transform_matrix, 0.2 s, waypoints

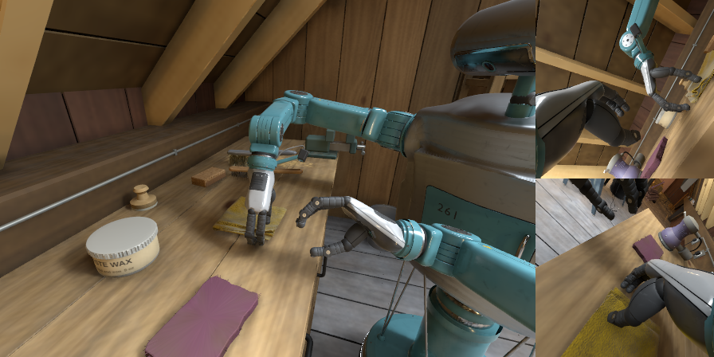R 540 -226 881, -9 -12 -99, 67 72 -15, 52, tips 15 13 125, 21 80 125, 4 80 125. L 516 -83 950, 85 -33 -40, -21 48 -85, 42, tips 15 -18 125, 21 -75 125, 4 -75 125. Camera 737 193 1205, -41 -82 -39, -89 45 -1
right matrix: -0.734 0.674 -0.086 0.540 0.679 0.724 -0.123 -0.226 -0.021 -0.149 -0.989 0.881; gripper: 0.052; thumb: 0.015 0.013 0.125; index: 0.021 0.080 0.125; middle: 0.004 0.080 0.125
left matrix: -0.474 -0.210 0.855 0.516 -0.811 0.481 -0.332 -0.083 -0.341 -0.851 -0.398 0.950; gripper: 0.042; thumb: 0.015 -0.018 0.125; index: 0.021 -0.075 0.125; middle: 0.004 -0.075 0.125

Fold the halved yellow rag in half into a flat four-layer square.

right matrix: -0.670 0.739 -0.071 0.540 0.742 0.662 -0.102 -0.233 -0.029 -0.121 -0.992 0.911; thumb: 0.015 0.014 0.125
left matrix: -0.476 -0.212 0.854 0.516 -0.811 0.481 -0.333 -0.083 -0.340 -0.851 -0.401 0.949; thumb: 0.015 -0.018 0.124
